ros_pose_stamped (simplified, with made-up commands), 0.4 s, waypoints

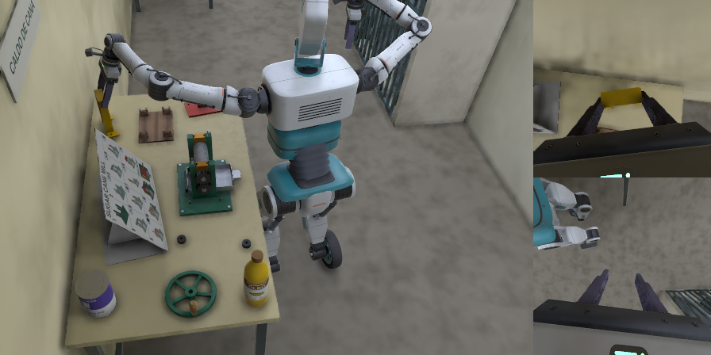R 360 -330 1085, 0 0 -100, 93 -36 0, 62. L 431 733 966, -3 37 -93, 100 8 0, 82. Base. Camera -1286 701 2251, 63 -26 -73, -34 -94 4
right_pose: {position: {x: 0.3599, y: -0.3297, z: 1.0850}, orientation: {x: -0.824, y: -0.566, z: -0.002, w: 0.001}}
right_gripper: {position: 0.0616}
left_pose: {position: {x: 0.4306, y: 0.7332, z: 0.9663}, orientation: {x: -0.666, y: -0.722, z: -0.126, w: 0.139}}
left_gripper: {position: 0.0823}
base: {forward: 0.0000, left: 0.0000, turn_left: 0.000}

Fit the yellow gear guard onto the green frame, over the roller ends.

right_pose: {position: {x: 0.3595, y: -0.3305, z: 1.0849}, orientation: {x: -0.824, y: -0.566, z: -0.002, w: 0.001}}
left_pose: {position: {x: 0.4252, y: 0.6852, z: 1.0172}, orientation: {x: -0.742, y: -0.651, z: -0.102, w: 0.126}}
left_gripper: {position: 0.0778}
